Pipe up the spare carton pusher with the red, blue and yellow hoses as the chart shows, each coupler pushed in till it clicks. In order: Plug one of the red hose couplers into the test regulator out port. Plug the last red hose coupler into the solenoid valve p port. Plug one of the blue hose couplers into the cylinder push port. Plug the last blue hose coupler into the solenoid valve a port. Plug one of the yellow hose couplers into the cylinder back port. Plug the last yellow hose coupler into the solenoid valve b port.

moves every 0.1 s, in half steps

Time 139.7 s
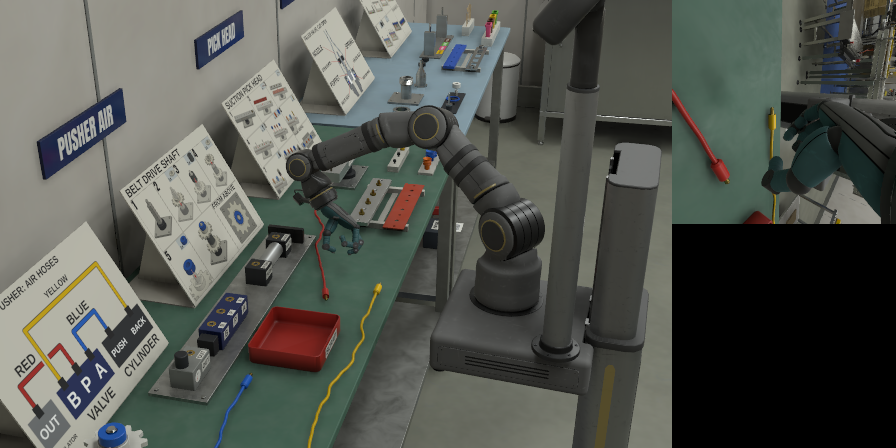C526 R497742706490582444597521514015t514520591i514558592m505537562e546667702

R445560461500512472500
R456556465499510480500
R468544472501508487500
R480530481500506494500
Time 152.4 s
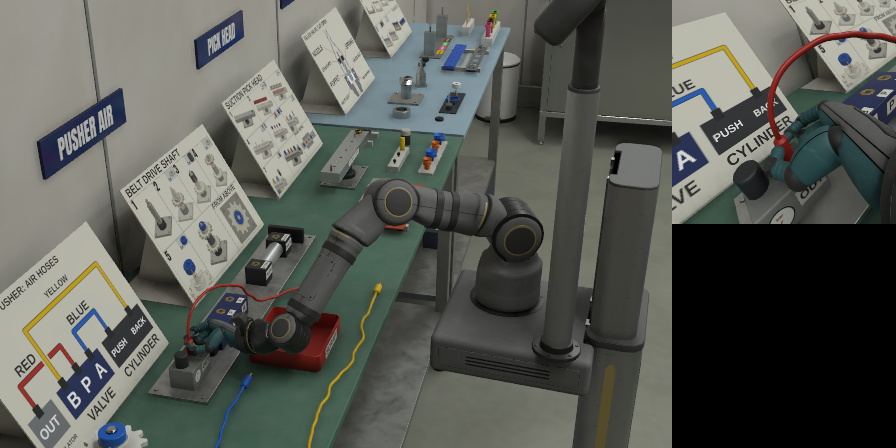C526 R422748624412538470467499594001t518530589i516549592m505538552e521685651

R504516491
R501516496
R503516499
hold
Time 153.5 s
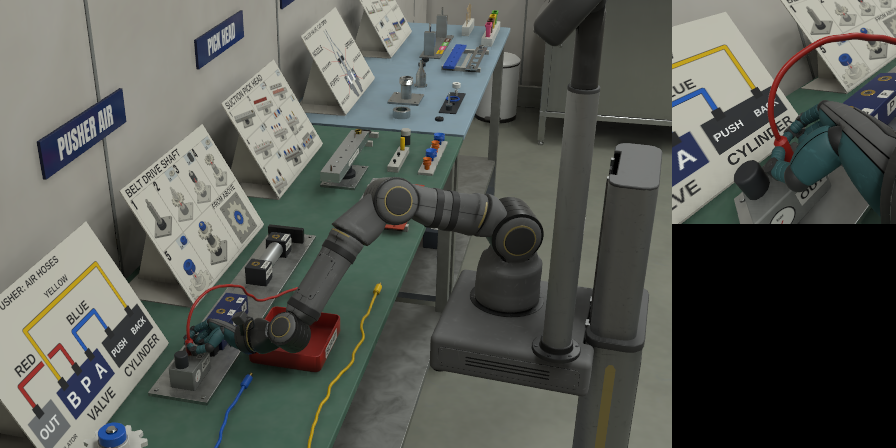C526 R422748623413538470467499594001t518530589i516549592m505538552e521684652

R499496502
R499494502
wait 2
R501498503t502519488i505479484
R501500503t502521486i505478482
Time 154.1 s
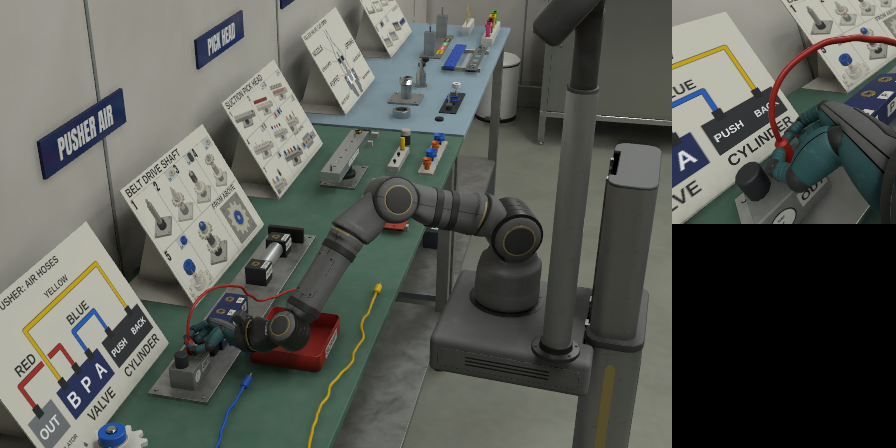C526 R422747623413538469467500594001t516530589i515549592m505538552e521684652

hold
Rt502520487i505479484
Rt502516491i504482488m500500499
Rt501512494i503486491
Rt500509495i502488493
Rt501510495
Rm500500501
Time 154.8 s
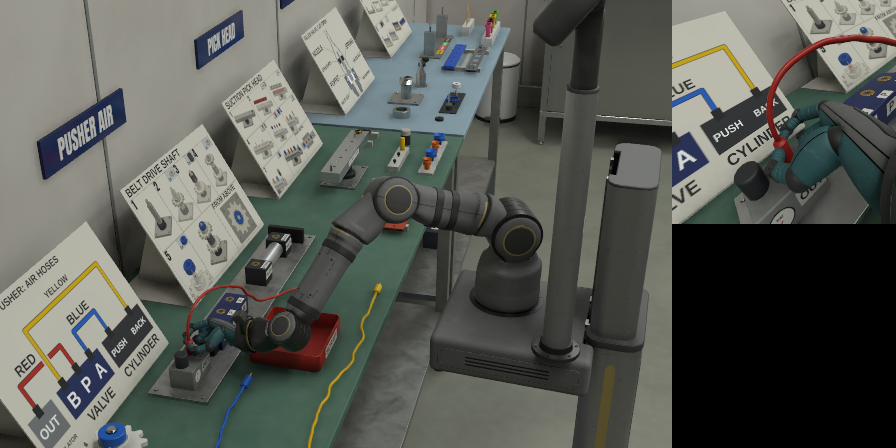C526 R423747624413538469467500594002t517528589i520548592m505538551e521684652

Rt501512495i499487492
R499498502t500514493i498485490
Rt500510496i498488493
Rt501501500i503497499m500500499
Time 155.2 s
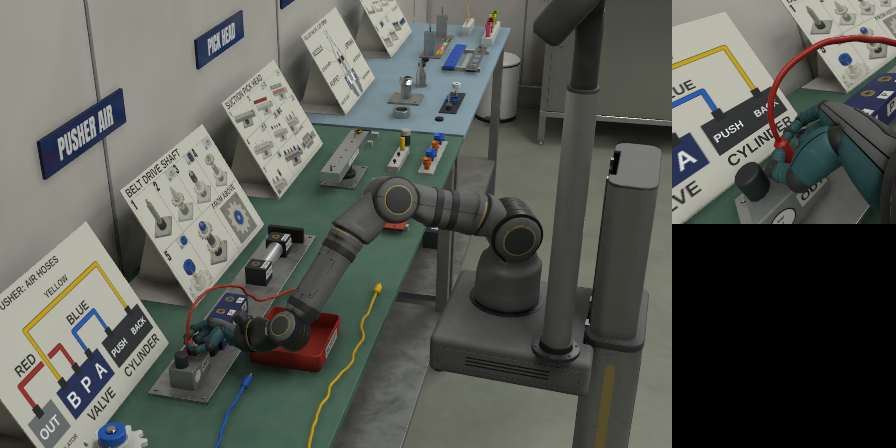C526 R422747624413538469467500594003t516529589i517549592m505538552e521684652

Rt501499500i504500500
Rt501498500i503501500
Rt500498500i501502500
Rt500497500i501502499
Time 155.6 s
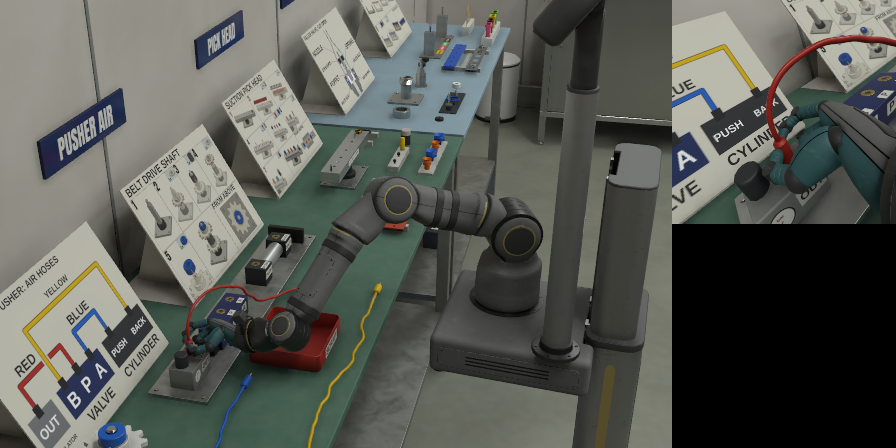C526 R422747624413538469467500594006t517526589i521551593m505538551e521684652

Rt498492501i499509499m500499504
Rt497492501i496509499m500499505
Rt497496501i495507500m500498507
Rt498500500i495502499m500499506
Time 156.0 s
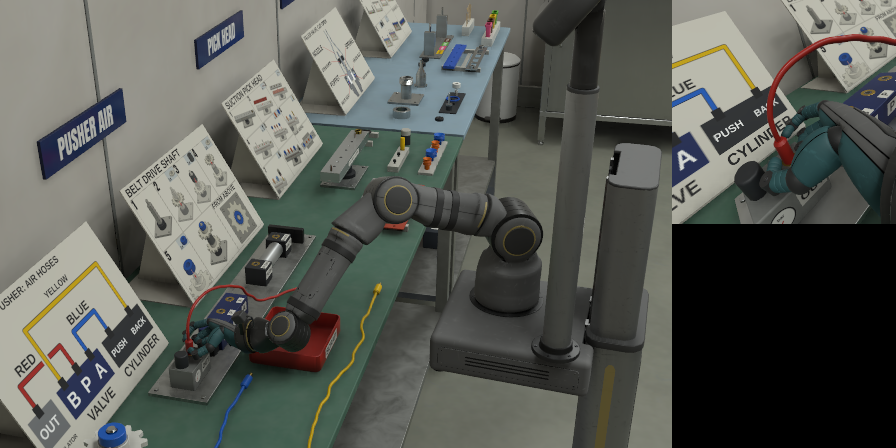C526 R422747623413538469467500594017t515519590i517559592m505537557e521684652

R503498503m500500506
R509496506m500500504
R520492510i499500500
R535488516503502497500
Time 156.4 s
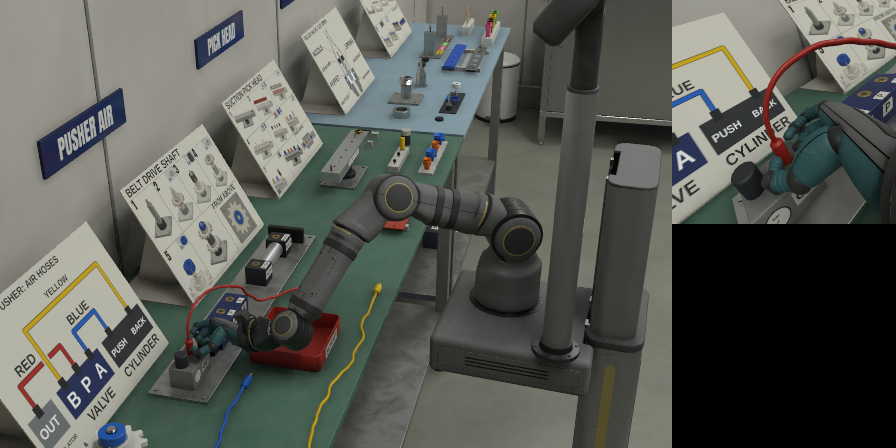C526 R424747624413538469467500594015t514520590i515559591m505536562e522683652

R549482524505502493500
R561476531510502485500
R569472538513500477500
R573468544520500467500
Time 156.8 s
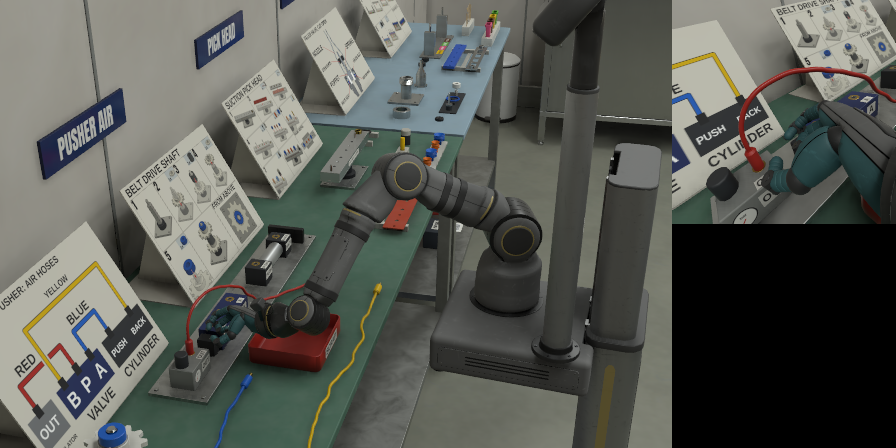C526 R434743629416547472467497594015t514520590i514559591m505536562e526673656

R575466549522498461500
R574466551523498458500
R570466556524498456500
R563468564526496457500
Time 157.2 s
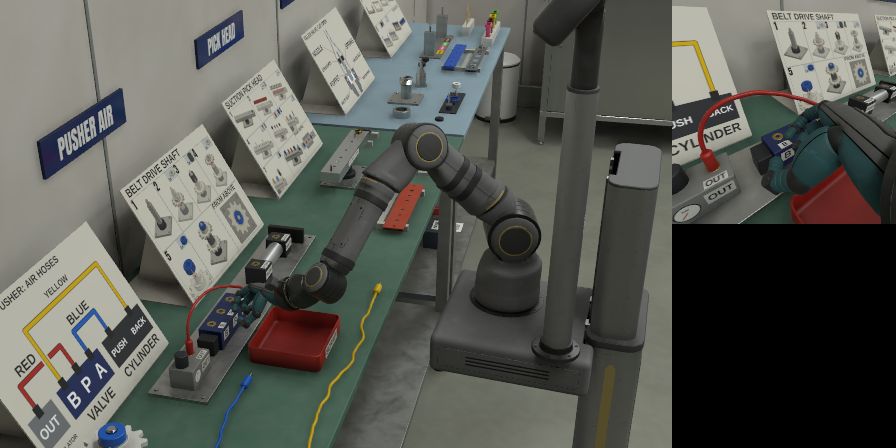C526 R445739637428566478465493594015t514520590i514559591m505536562e535660660

R552470575526494457500
R541474585528492457500
R531474594529492460500
R528476597531490461500
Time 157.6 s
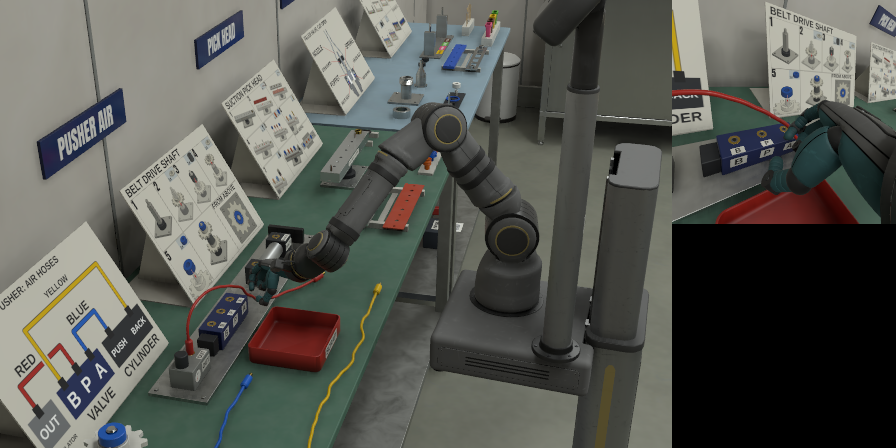C526 R454735652449586490458486590015t514520590i514559591m505536562e544652664

R525476598531490461500
R526476601531490461500
R527480599529490460500
R529486600529490460500
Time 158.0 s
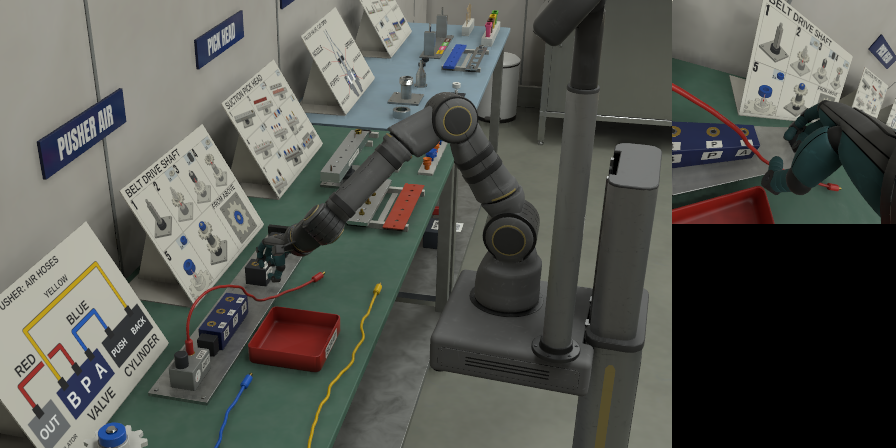C526 R459732669470595503450481584015t514520590i514559591m505536562e550649668

R532498597527490459500
R539514597525490458500
R544528595523488458500
R548540595523486458500
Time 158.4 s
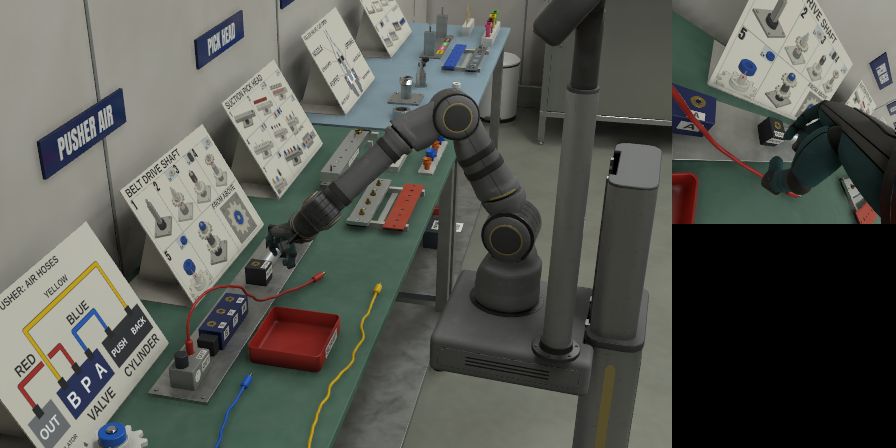C526 R466734686492598516440483578015t514520590i514559591m505536562e552648671

R551548594522486457500
R553550594522486457500
R553552594522486457500
R551552594523484460500
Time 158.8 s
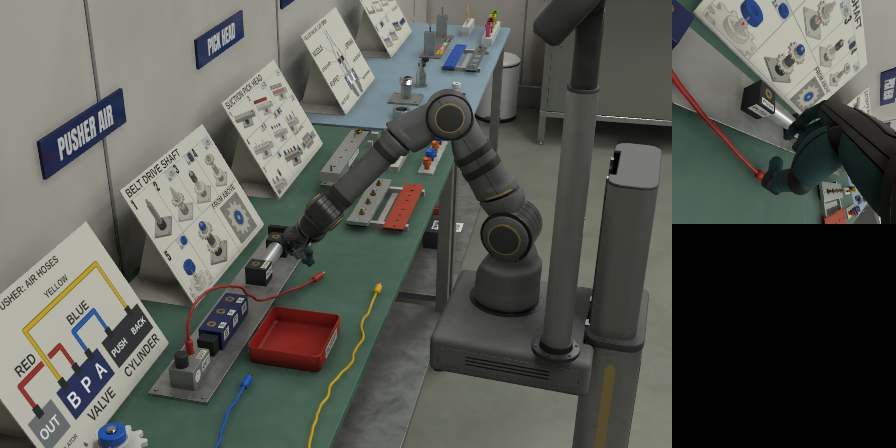C526 R476742702515595529430489571015t514520590i514559591m505536562e550650675

R547552588521484459500
R539550576519482463500e477522532
R527544561515482469500
R518536542511484478500
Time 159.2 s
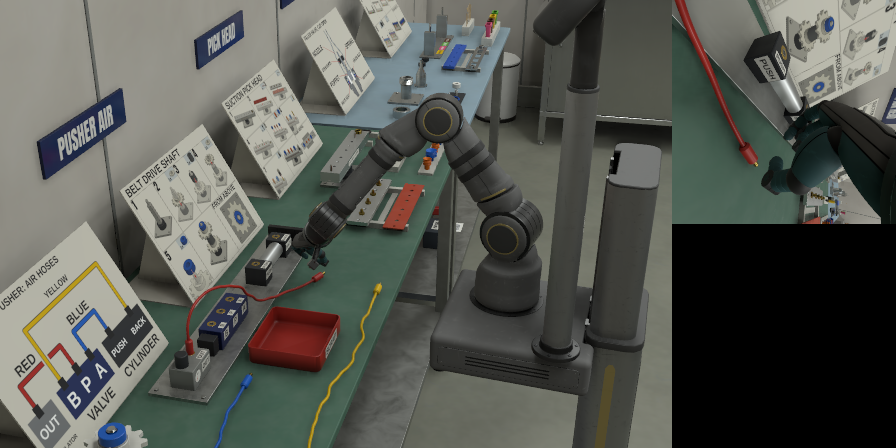C526 R482750714530586541422497562015t514520590i514559591m505536562e546653680

R507524525506490485500
R503512510503494493500
hold
hold
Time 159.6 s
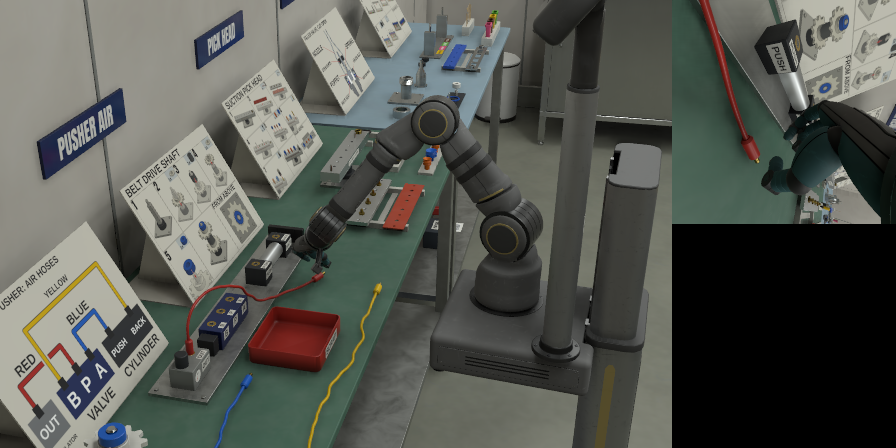C526 R483753716532584544419500559015t514520590i514559591m505536562e545655681

hold
R500512500
R502528501
R502548501
R504556501503500499500
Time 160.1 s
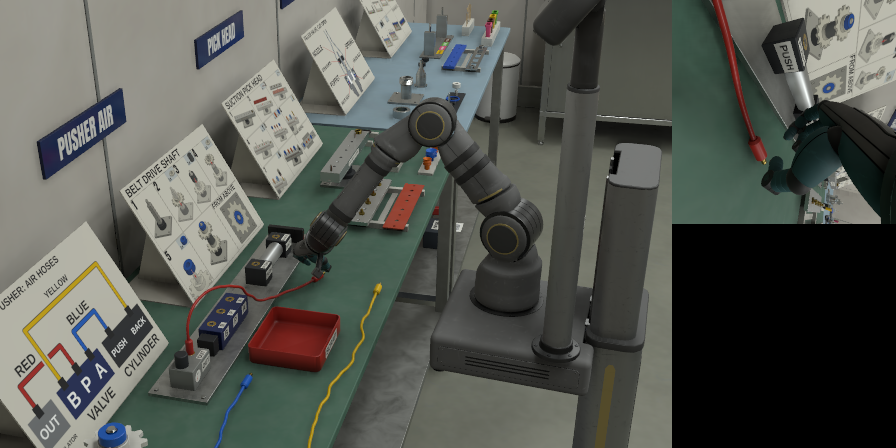C526 R483756716532584544420500559015t514520590i514559591m505536562e543657682

R502550501
R502534501
R501518503
hold
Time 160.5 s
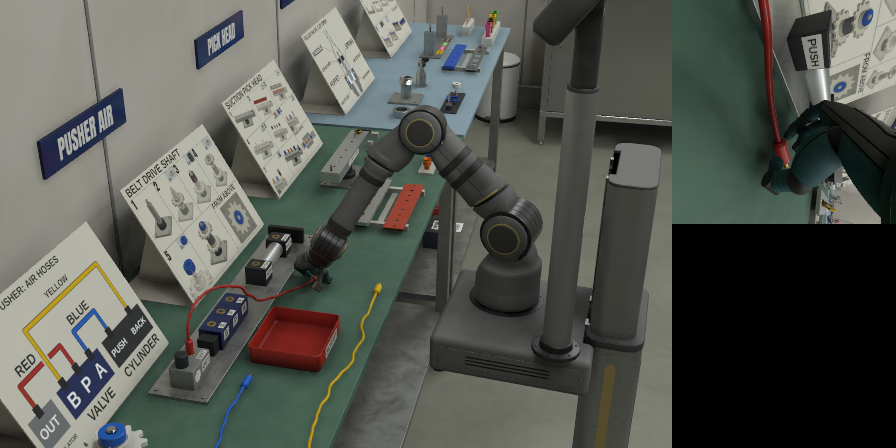C526 R483763716533583545420500559015t514520590i514559591m505536562e539660683

hold
R500500500
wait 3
Rt500502500i500497500
R499498502t500505500i500495500
hold
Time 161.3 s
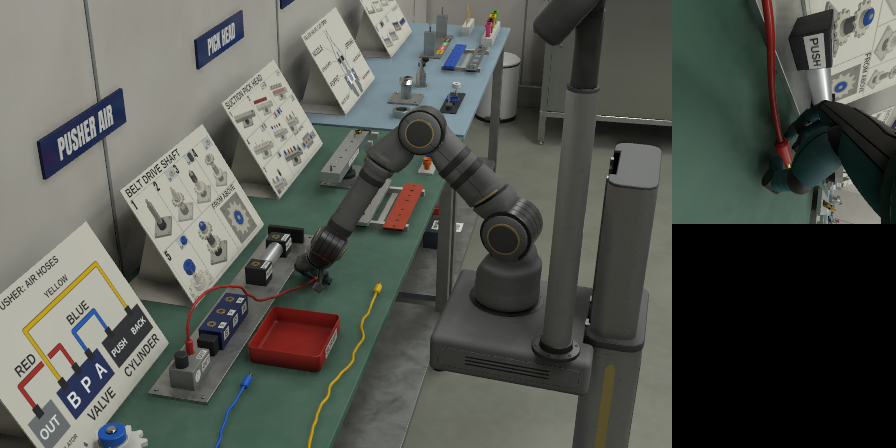C526 R483763716532583545419500559013t514521590i514557591m505536562e538661683

Ri501495500
Ri501495500
Rt501501500i501495500
Rt500502500i500495500
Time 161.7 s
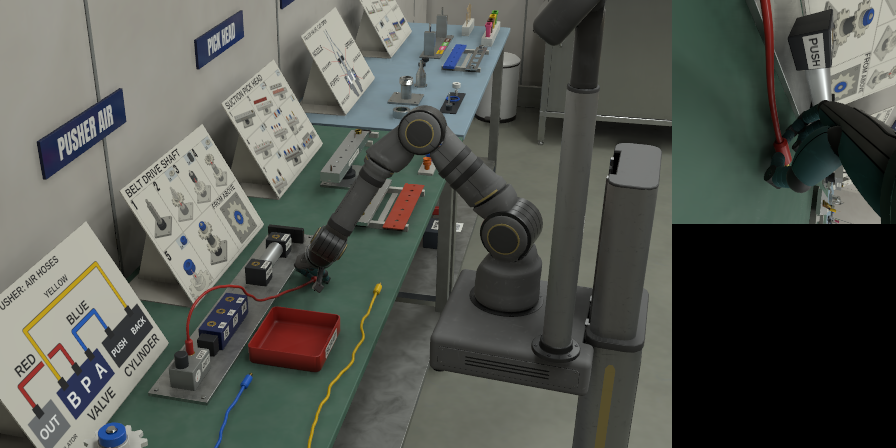C526 R483763716533583545419500559006t514525590i515551592m505536562e539661683

R502498501t500503500i500495500
R502492501t500499500i500499500
R500484500t501508496i502492495m500500499
R498470499497500503500t502517491i503485489m500500497
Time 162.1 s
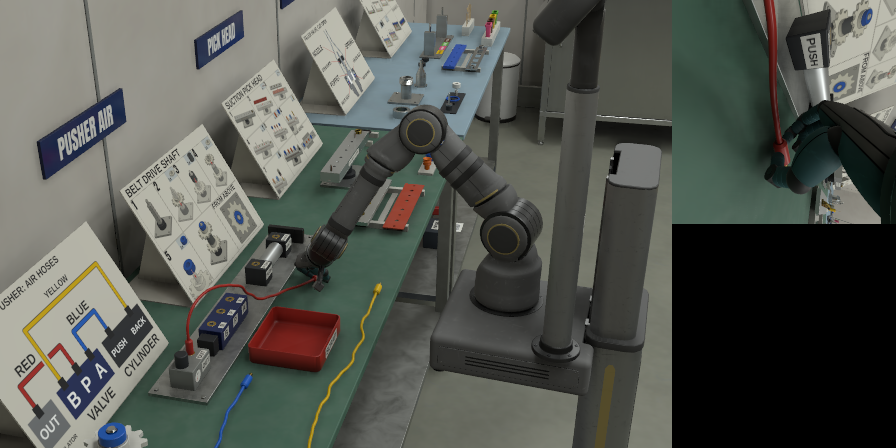C526 R484762716532583545419500559004t514526590i515549592m505536562e539660683

R493458495495502507500t503523486i504480484
R488450487490504515500i504480484m500500497
R482452475487508523500t504523485i504478483m500500497
R477456467482512529500
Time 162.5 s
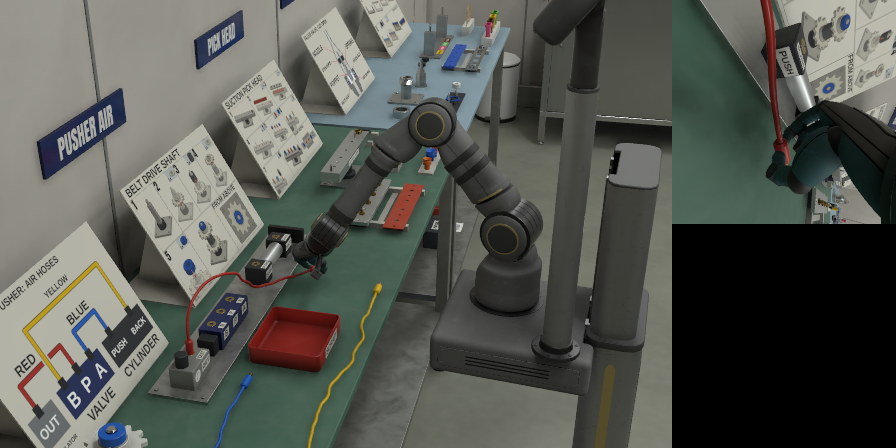C526 R482755714527587540421497561003t514527590i516549592m505536558e544655681

R473460461478514534500m500500497
R470464458476514538500
R470466456475514540500
R471472454475514542500t503523484m500500498
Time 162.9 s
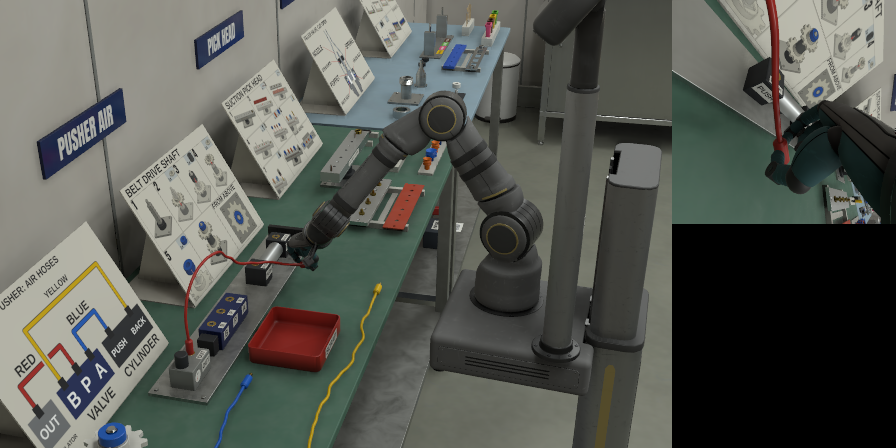C526 R476749707511596527428489568003t515527591i516549592m505536556e548651679

R472476452475514542500
R473482450475514542500
R473486448475514540500m500501499
R473488448475514540500
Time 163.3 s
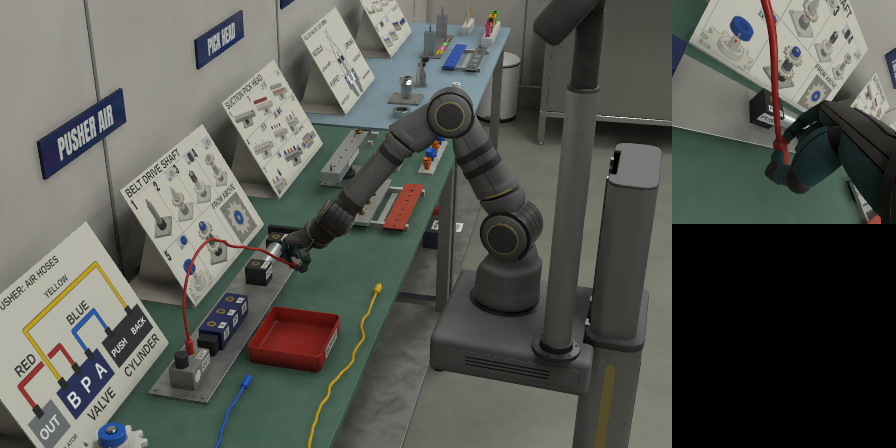C526 R471746698489599513437483576003t515527591i516549592m505537554e551649676

R473490448475516540500
R471488448475514542500
R471488449473514541500
R467488452475514542500
